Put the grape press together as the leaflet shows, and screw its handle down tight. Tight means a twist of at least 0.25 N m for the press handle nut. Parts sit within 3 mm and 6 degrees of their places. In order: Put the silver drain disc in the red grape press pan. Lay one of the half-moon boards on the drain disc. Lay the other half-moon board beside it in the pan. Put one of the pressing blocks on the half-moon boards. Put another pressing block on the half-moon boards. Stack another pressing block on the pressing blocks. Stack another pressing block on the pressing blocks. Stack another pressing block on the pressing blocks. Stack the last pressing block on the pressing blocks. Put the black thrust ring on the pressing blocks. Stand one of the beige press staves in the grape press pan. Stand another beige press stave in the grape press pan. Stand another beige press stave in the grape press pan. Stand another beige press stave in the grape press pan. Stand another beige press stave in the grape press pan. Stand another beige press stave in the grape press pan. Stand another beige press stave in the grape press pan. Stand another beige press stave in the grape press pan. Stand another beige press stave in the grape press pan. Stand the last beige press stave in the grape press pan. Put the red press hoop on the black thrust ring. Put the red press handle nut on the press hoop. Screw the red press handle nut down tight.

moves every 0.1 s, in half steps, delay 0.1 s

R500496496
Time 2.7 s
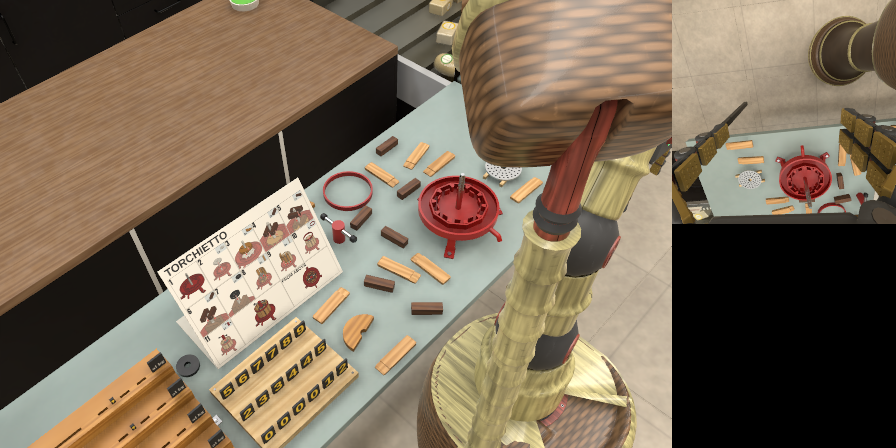C550 R648759484500600500424500435132e595630415

B501496500
B505485500
B510471500
B515459500
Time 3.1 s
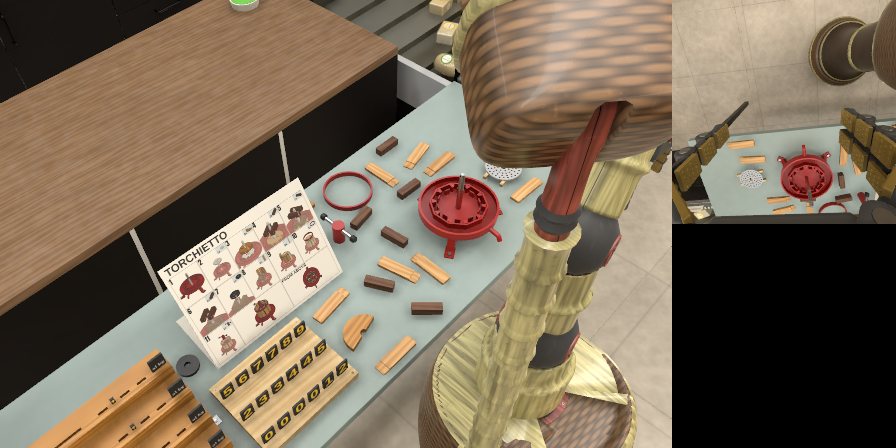C550 R650758486500600500424500435132e597630417

B518450500
B520445499
R498498500 B520444499
B518449500
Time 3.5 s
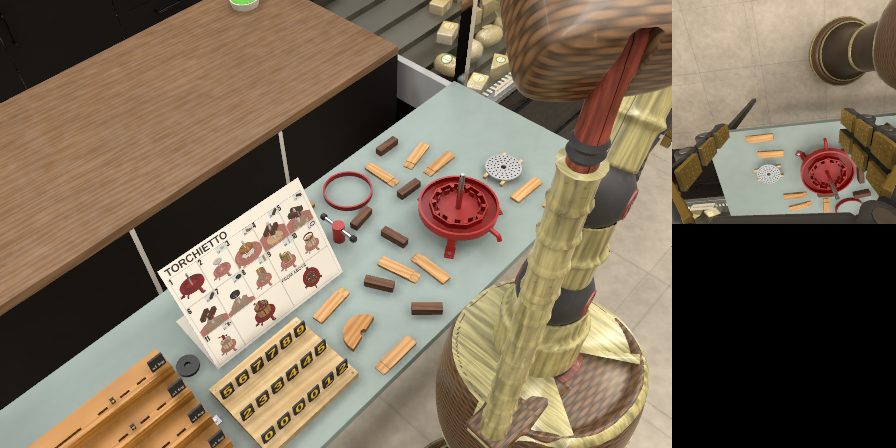C550 R662759508500600500424499435132e608630436

B515457500
B511469500
B506482500
hold
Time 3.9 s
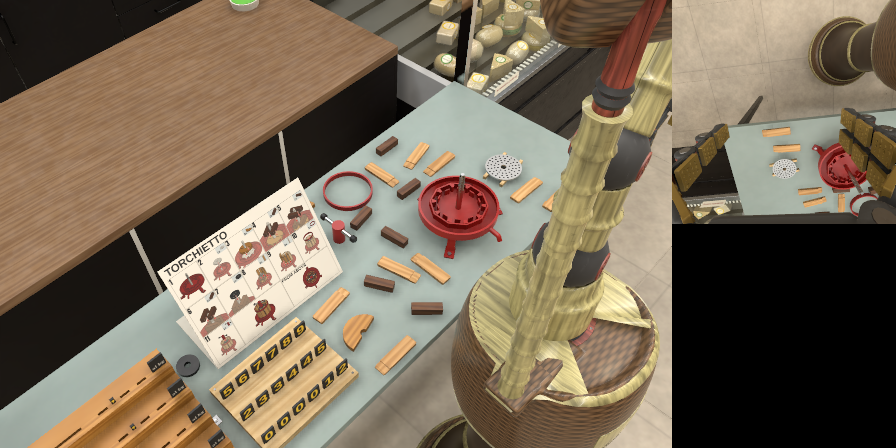C550 R671759523500600499424499435132e617630452

hold
hold
hold
hold
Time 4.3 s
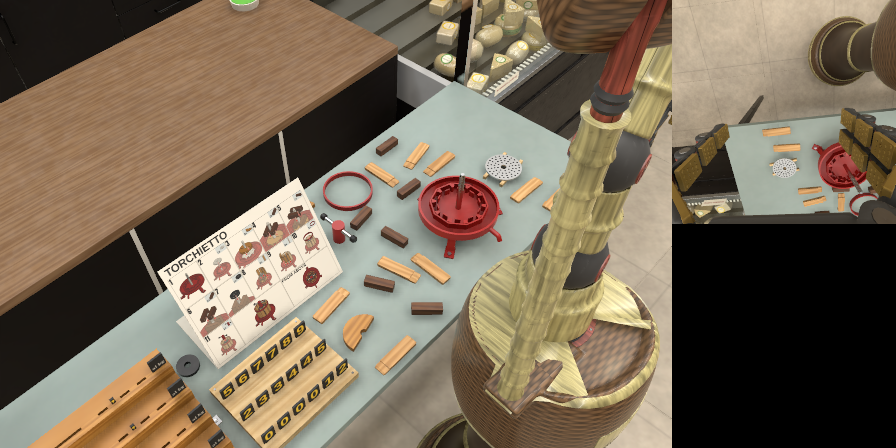C550 R670758521500600500424500435132e618630453

hold
hold
hold
hold
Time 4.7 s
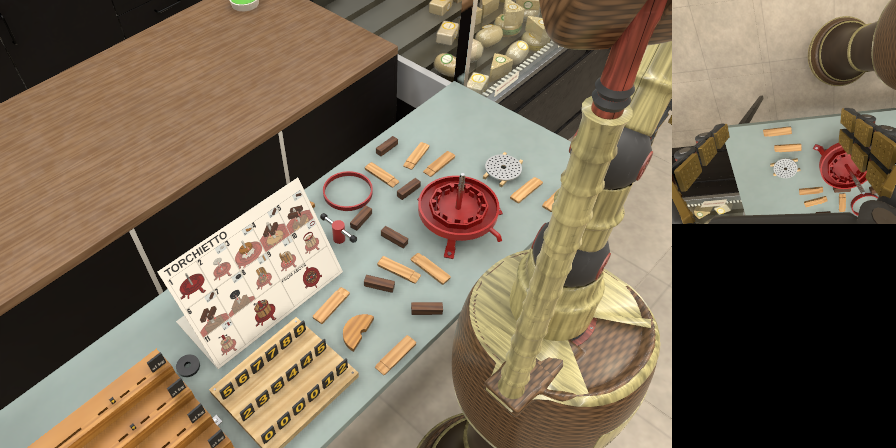C550 R671759523500600499424499435132e618630454

hold
R487516515500510500494
R471538534500520500500
R456558551500528500500
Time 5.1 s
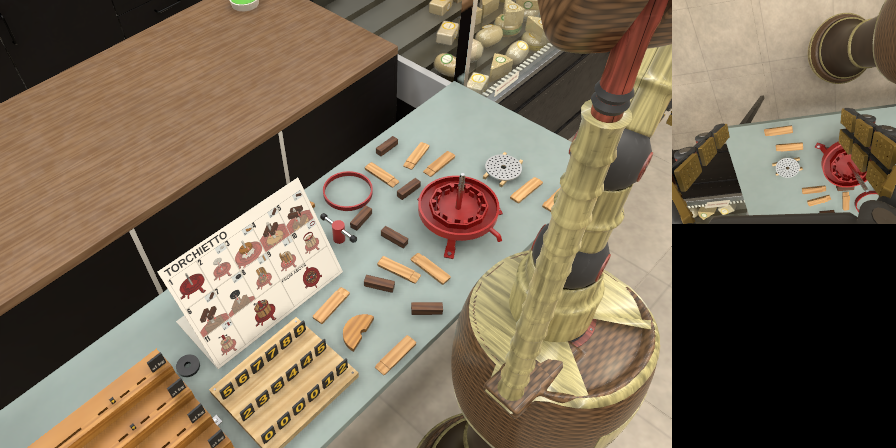C550 R668763526500600499419499441132e619632458

R447568562500536500500
R441576568502538500500
R439576567502538500500
R439576565504540500500
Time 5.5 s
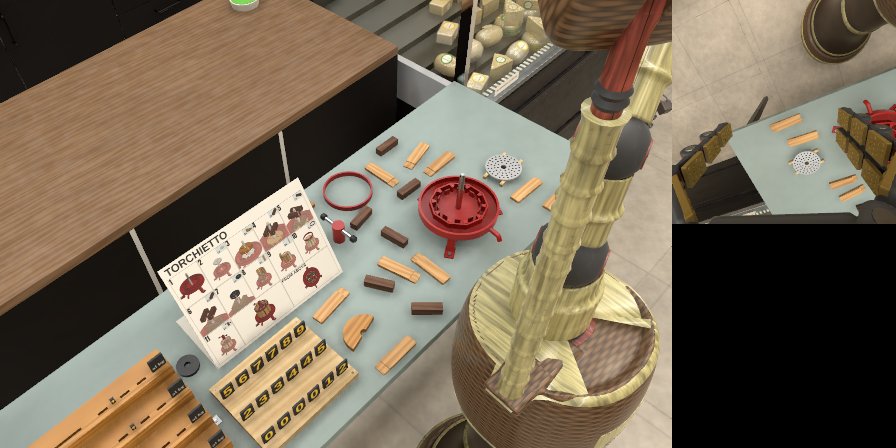C550 R658777539500600498407499462126e620637468

R441576568504540500500
R441576568504540500500
R440576570502538500500
R440576570502538500500
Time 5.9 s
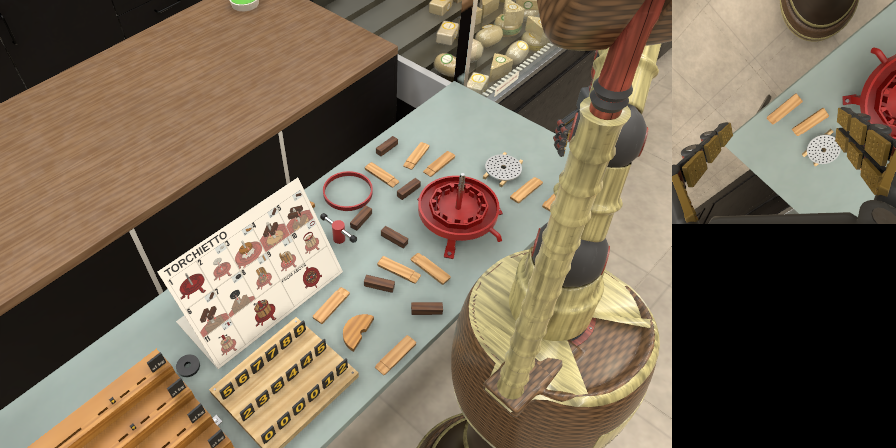C550 R644796556500600498400500495126e618651489

R440576570504538500500
R440574570504536500500
R441574568504536500500
R440574570504536500500
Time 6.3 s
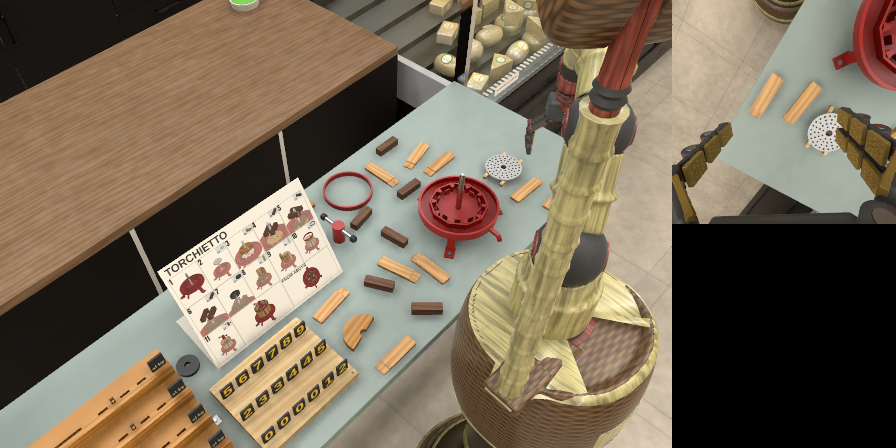C550 R631813572500600499403501523126e614665504

R442574570504536500500
R442574572504534502500
R442572570504534502500
R447566564502532500500
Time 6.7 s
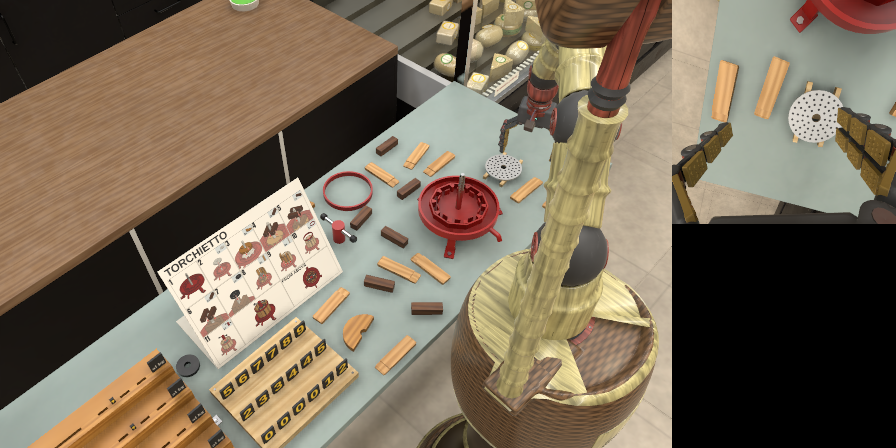C550 R620828586500600499410500545126e610678514

R454556555502528500500
R467540542504520500500
R478524526504512500500
R491506511504506500500
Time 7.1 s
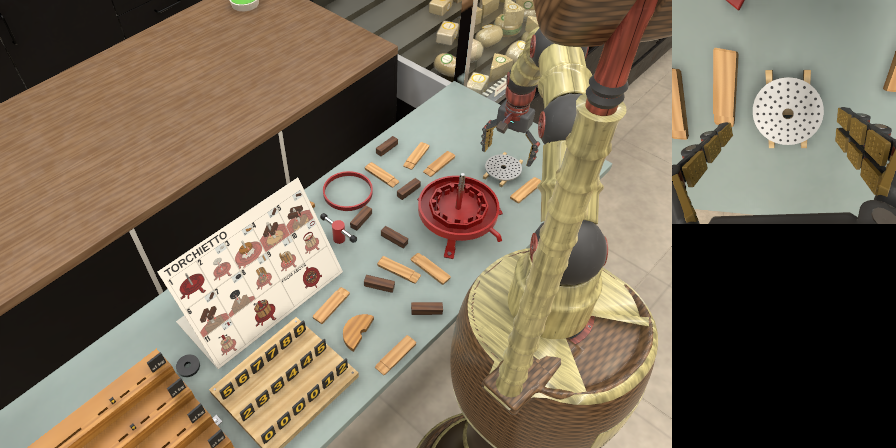C550 R611840597500600499420501560126e604694523

R498498502
hold
hold
hold
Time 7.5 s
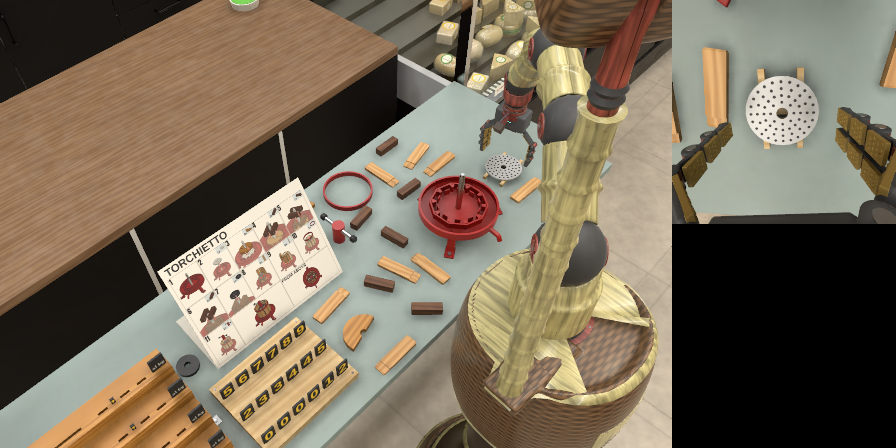C550 R611840598500600500421500562126e603696524

R500496498
R500492496
hold
hold
hold
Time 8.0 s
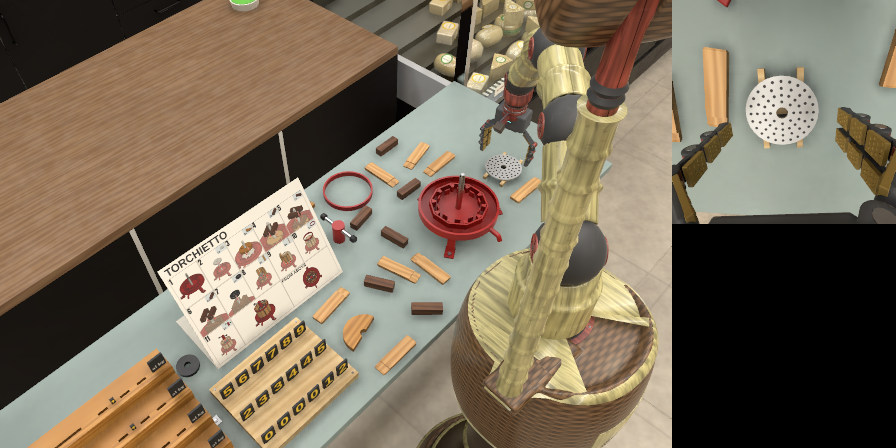C550 R611840598500600500421500562126e603695523

hold
R500514496
R503532492
R503540490
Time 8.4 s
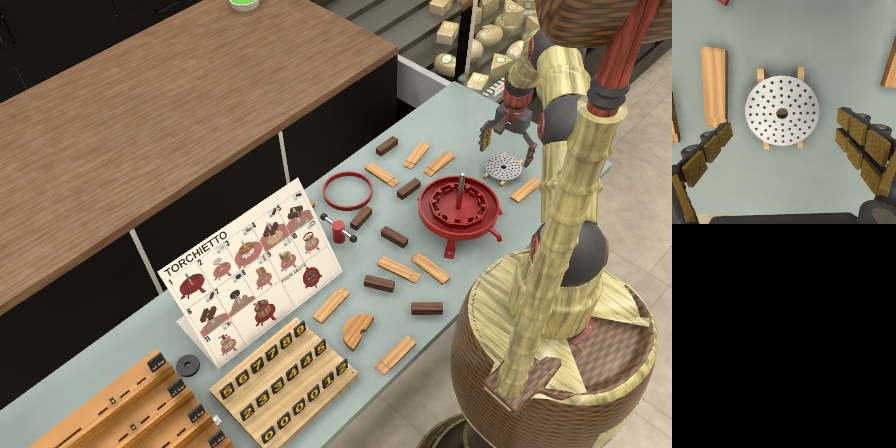C550 R611842597500600500421500562126e603696524

R500534494500500500469
R500528496
R498522496
R500510498
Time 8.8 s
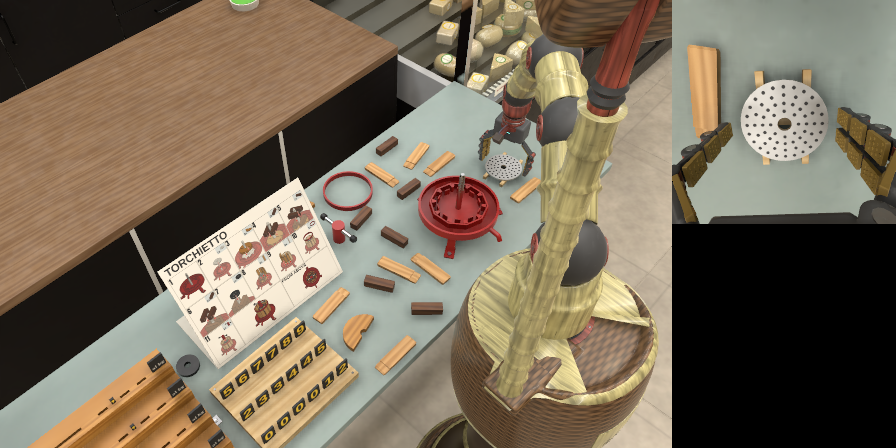C550 R611850597500600499421500562126e604703526

hold
R500496496
hold
hold
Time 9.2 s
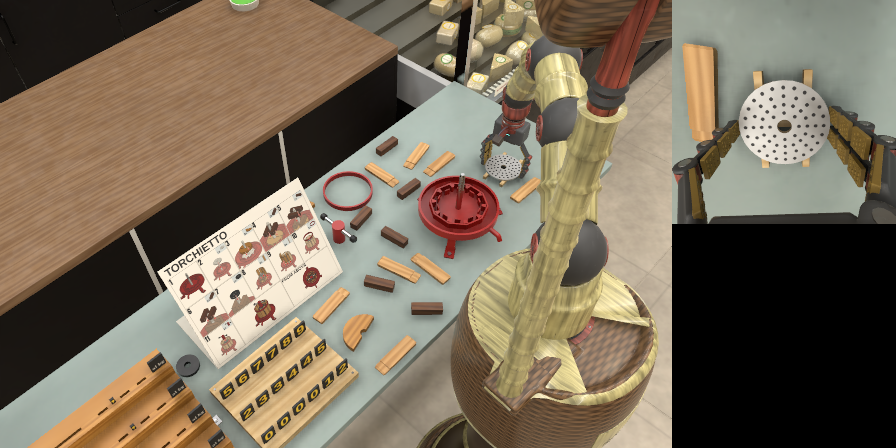C550 R611851597500600500421500562108e604704526

hold
hold
hold
hold
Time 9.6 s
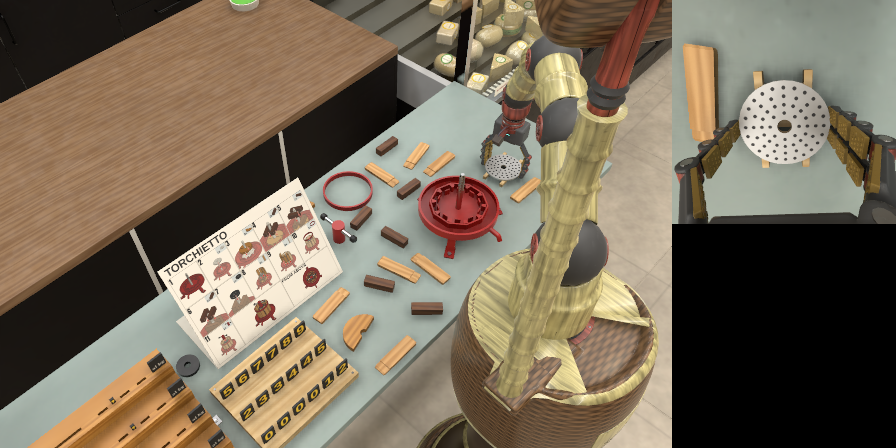C550 R611851597500600500421500562108e604704526

R496470494
R491444487500498500500
R476416472502492500500
R458404449500488500500
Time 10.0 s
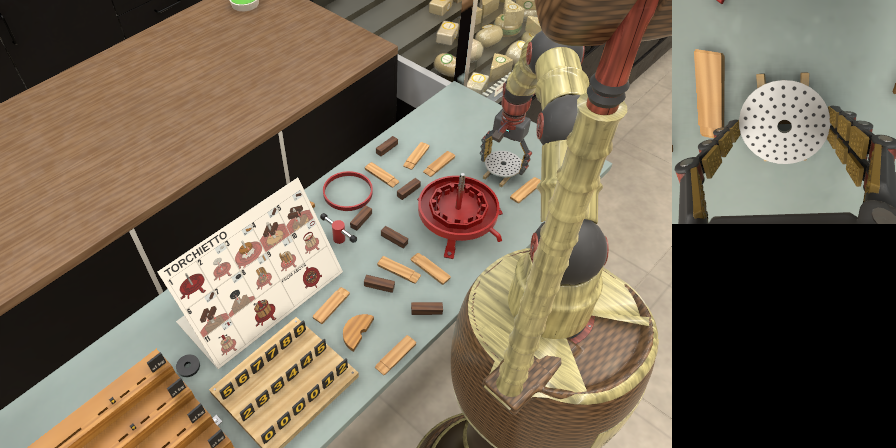C550 R610845595500600500420500561107e603699524

R445402436500486500500
R439404431500484500500
R439410429500482500500
R441410429498482500500
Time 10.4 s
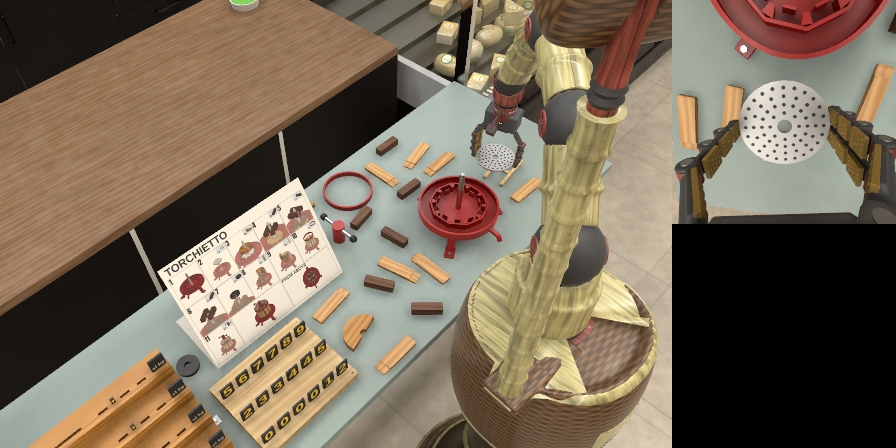C550 R598825582500600502414499551107e597678514

R443408427496478500500
R444408425496474502500
R440416421496470502500
R436430417496466502500
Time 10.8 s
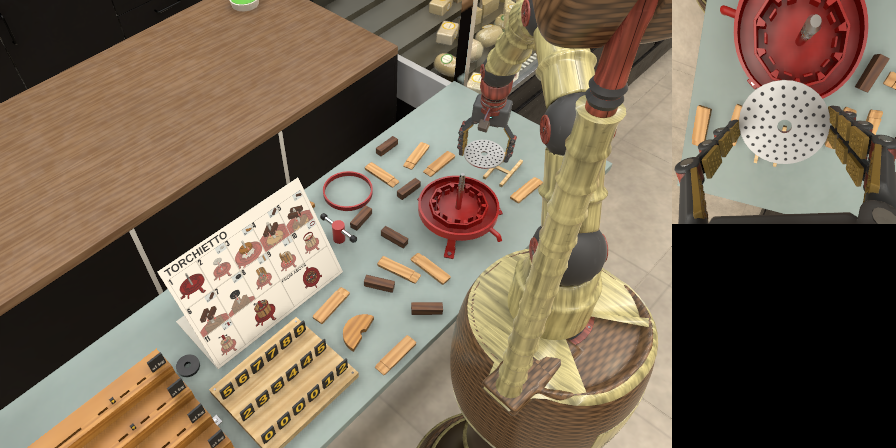C550 R586807567500600501407500536107e590659500

R434460419496466500500
R435488427498472500500
R450508446498480500500
R469510465500488502500
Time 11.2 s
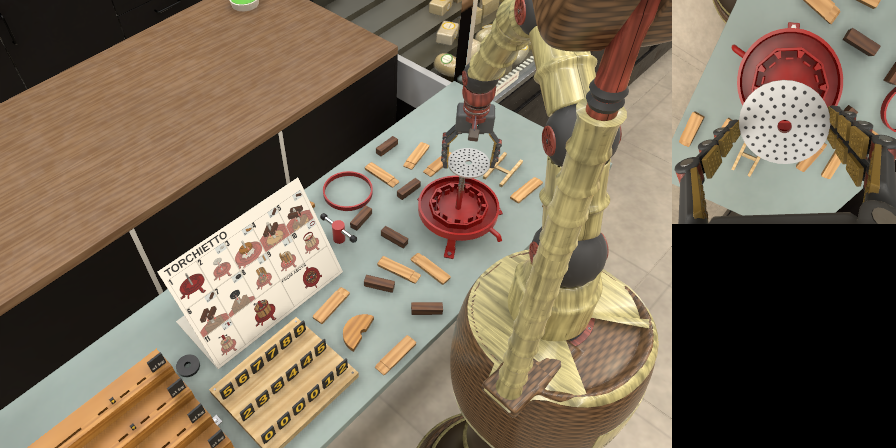C550 R572801551501600500401501514107e583649488

R485506485
hold
hold
hold
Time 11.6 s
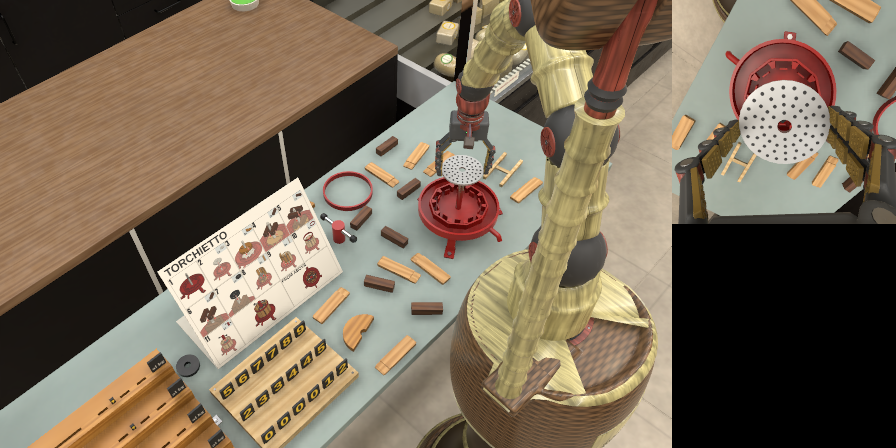C550 R569803548500600500401500511107e581649487

hold
R498494496
R498494496
R498494494
